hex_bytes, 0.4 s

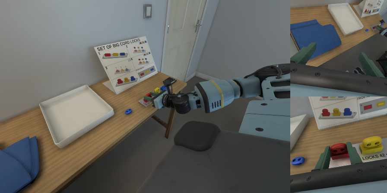R 22 399 480, -67 34 66, 70 -1 71, 40. L -449 135 -97, 7 65 76, 98 -19 7, 110. Base. Head -46 40. Camera 1225, 0 64 76, 100 0 0

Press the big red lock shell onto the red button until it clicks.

7E380180B800800800B94800800800800800800000800800800800800
